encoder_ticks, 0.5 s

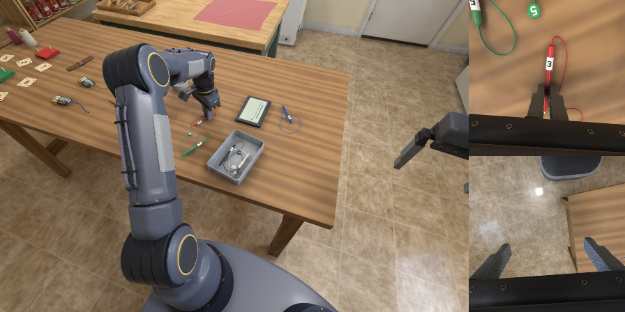R joints -11 8 7 89 -20 90 19, 403 -207 262, 0 0 -100, 0 100 0, 110. L joints 19 43 -1 68 -21 64 -34, 555 410 14, 0 0 -100, 39 92 0, 8. Torso joints 420. Camera 38 33 623, 52 26 -81, 45 -89 0
1924,2138,2124,3058,1820,3068,2261,110,2261,2538,2038,2820,1815,2773,1662,8,420

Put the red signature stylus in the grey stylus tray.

1925,2138,2124,3059,1820,3068,2261,110,2236,2510,2040,2793,1819,2834,1670,0,420
